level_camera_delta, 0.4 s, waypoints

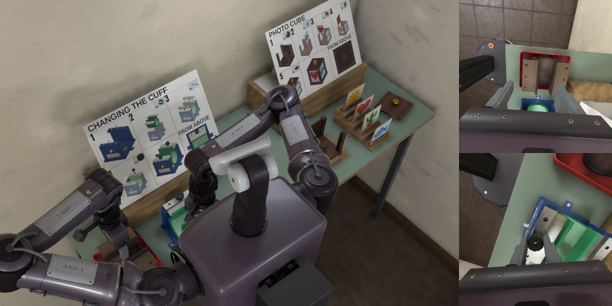R -49 1432 900, 0 100 0, -93 0 37, 28. L -289 1311 752, 0 100 0, -63 0 78, 80. Base. Camera 1572, 2 77 64, 100 -2 0

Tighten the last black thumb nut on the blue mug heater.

R500500499500581500487 L500500500 B500500500
